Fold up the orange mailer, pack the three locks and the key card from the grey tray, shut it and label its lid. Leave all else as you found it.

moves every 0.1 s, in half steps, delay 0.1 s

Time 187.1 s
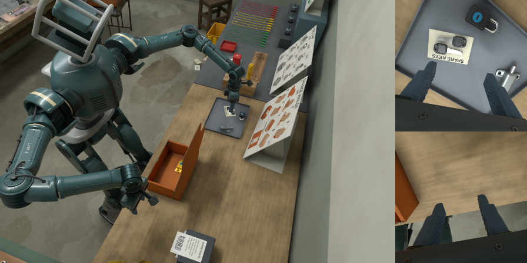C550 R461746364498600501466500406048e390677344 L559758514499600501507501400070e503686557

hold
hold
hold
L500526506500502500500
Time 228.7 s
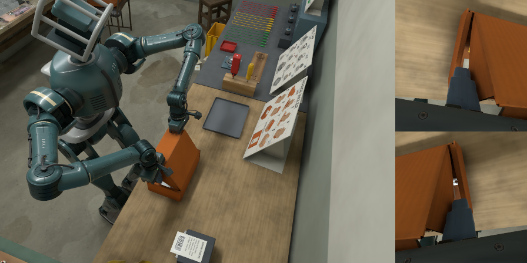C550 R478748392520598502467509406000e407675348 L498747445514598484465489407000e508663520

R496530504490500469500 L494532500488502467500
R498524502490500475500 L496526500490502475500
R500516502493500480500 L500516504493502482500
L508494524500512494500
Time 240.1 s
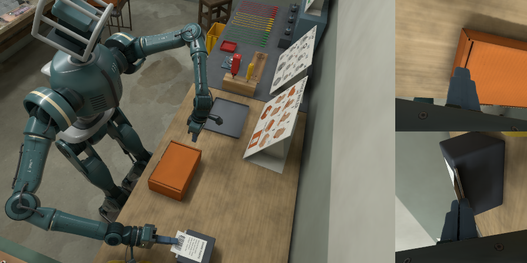C550 R498757335597525496476597507000e375716349 L513745443489599490465486407000e507660516

hold
Re507480491
Re509478491
R500502500e509476491
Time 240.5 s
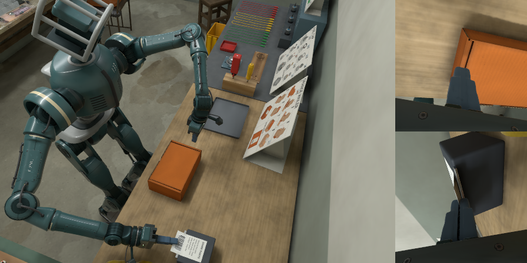C550 R498757335597525496476597507001e376713347 L513745443489599490465486407000e507660516

Re510478493
R500504502502500502500e512476493
Re514474493
Re516474493
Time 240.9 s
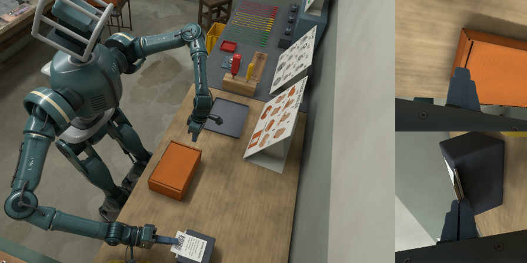C550 R498757335597525496476597507001e378708346 L513745443489599490465486407000e507660516

Re516472493
R500504502e520470493
Re520472495
R500504502502500502497e518474497
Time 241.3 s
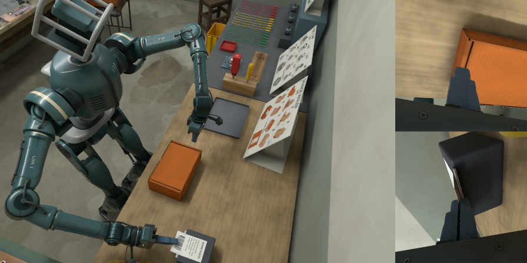C550 R498757335597525496476597507001e382702344 L513745443489599490465486407000e507660516

R490496505e504476496
R473480510
R455462517
R449446518
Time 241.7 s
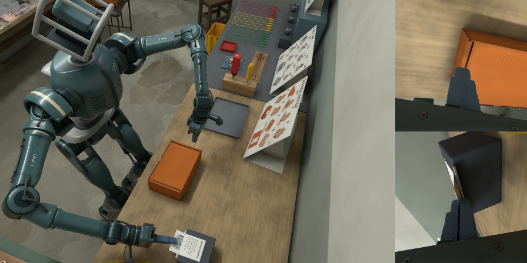C550 R495756336597525496475597508000e381697343 L513745443489599490465486407000e507660516

R445440522
R440436526
R447440540498500498500
R468460562
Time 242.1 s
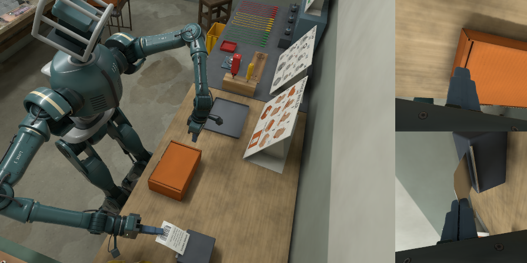C550 R483744340597526496475596508000e365692344 L513745443489599490465486407000e507660516

R486480579500500500500
R499494598500502500500
R507500618500504500500e545496489
R509506630500504500500e571502487
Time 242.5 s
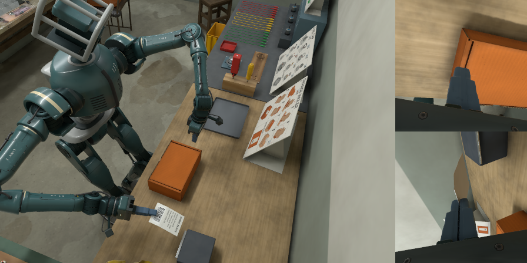C550 R479738353597525496475597508000e360690345 L513745443489599490465486407000e507660516

R509508630500504500500e589508487
R509508628
R509506628500504500500
R509506628e640532516
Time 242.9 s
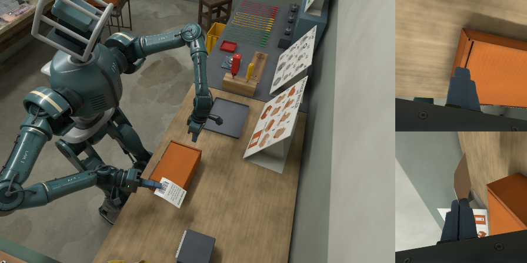C550 R481739384597525493476597508000e378692343 L513745443489599490465486407000e507660516

R511506624502504500500e643540530
R509504602e619540539
R506504576
R503502542500502500500
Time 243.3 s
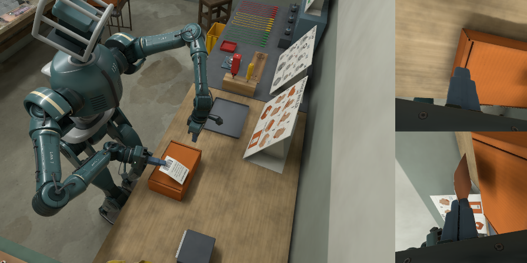C550 R483741407596525491476597509000e406700348 L513745443489599490465486407000e507660516

R501500514 L500500500
R500498500500500500500
hold
R500502500 L500500498
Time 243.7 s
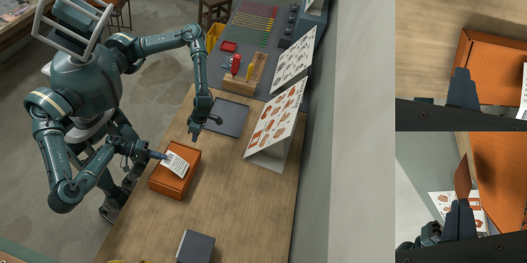C550 R484741415596525490476597510000e412702351 L513745443489599490465486407000e507660516

R498516504502500504500 L490500473502500500500
R495530508503498510500 L480502441504500498500
R490536507505498512500 L468502412508500495500
R488534505505500512500 L462502394508500495500e474506386
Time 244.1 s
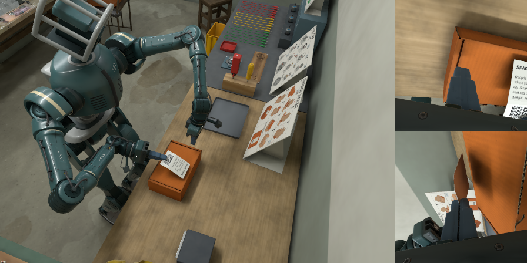C550 R483744416596528491473596510000e412703352 L511745438489599491465488407000e506661510

R490530505505500512500 L460506395508500495500e465512384
R490528505503500510500 L465514408506500496500e465520402
R492528505503500508500 L473534434
R492526503503500508500 L481554455500500498500
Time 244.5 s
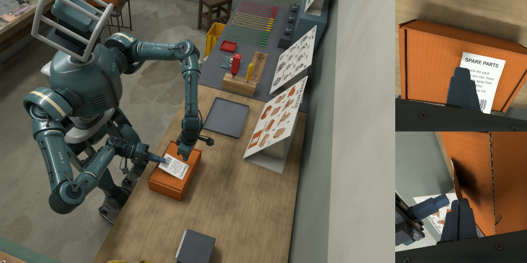C550 R481750417593536492465593513000e412705352 L503746417492600497465495407000e500664487

R496516502 L490558479
L495548492
L500530500
R498502500502500502516
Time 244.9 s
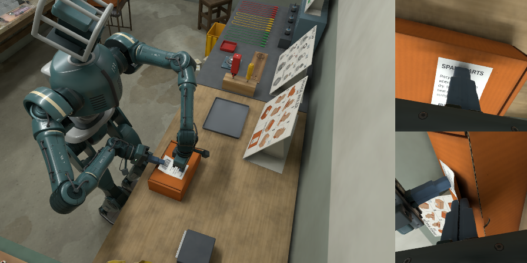C550 R480754417592539492463592514000e412706353 L501755411494600497465495406000e498670480

hold
hold
hold
hold
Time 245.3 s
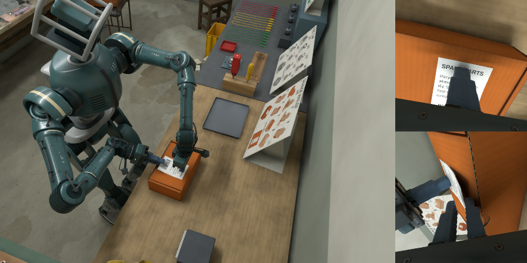C550 R480753417592539492463592514015e412706353 L501755411495600497465495406000e498670480

hold
R498504500
R480500499500496500500
R460494497500490498500 L500526500
R455488485500480496500 L500512500
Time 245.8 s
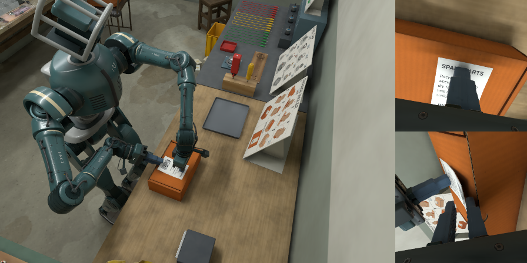C550 R478753417592538493463592514016e411706352 L501755411495600497465495406000e498670480

R460484477500470498500 L496496500
R472484470498458500500e391418460 L482488505e498480506
R479482463498452502500e378412471 L467482512e497468508
R486482451498450506540 L463488517
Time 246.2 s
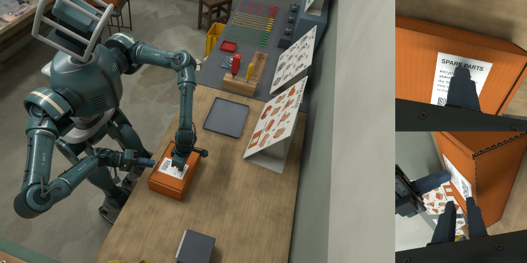C550 R469750412591537516462592504016e393696344 L498753411494600497465495407000e498669480

R493482430499456510540 L467502514
R497480410499462514540 L475516510
R501480402497468516534 L486528507
R501482402495474516500e449512512 L494534502e500510498
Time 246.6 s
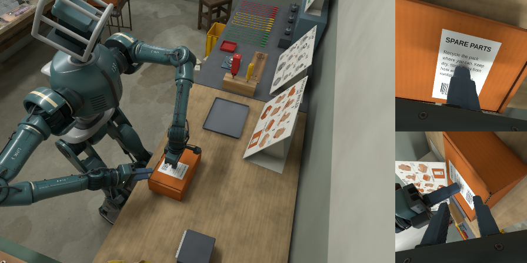C550 R468746396580544541455589491039e366685344 L492754414494600497465495407000e498665482

R502486422497482512500 L500528500e499514492
R502494444499488510500 L500524502e502514496
R506496471 L500506502
R503500490 L494492504
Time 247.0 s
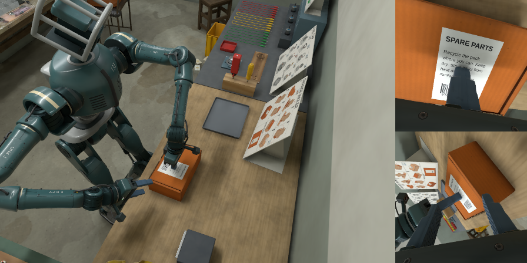C550 R468742381570551550450585484060e360687345 L492755414494600496465495406000e497666481

L473482512
L453482517
L455498517
L471516510
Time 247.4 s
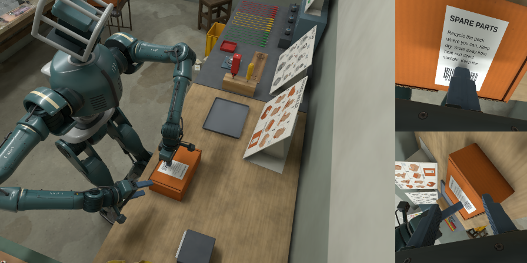C550 R468742381570551550450585484060e359687345 L485752416494600497465495407000e497663483

L486530505
L494534502e497512488
L498526500
hold
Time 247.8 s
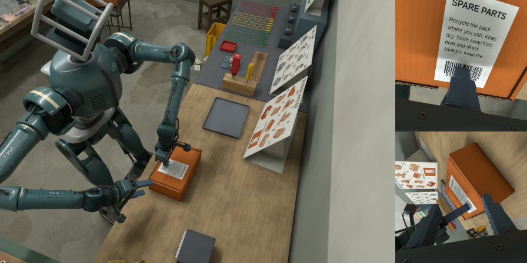C550 R468742381570551550450585484060e360687345 L483755417494600496465495406000e497662482

hold
hold
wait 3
R504502496
hold
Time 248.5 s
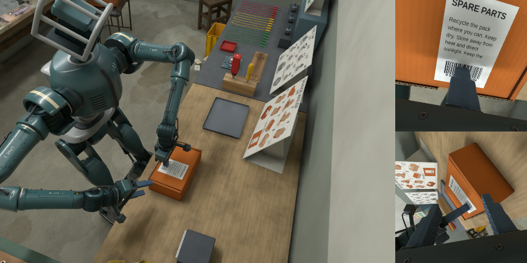C550 R468742381570551550450585484060e360687345 L483755417495600497465495406000e496662482

hold
L498520502
L500492502
L503460510502500502540
L510434531500500498540
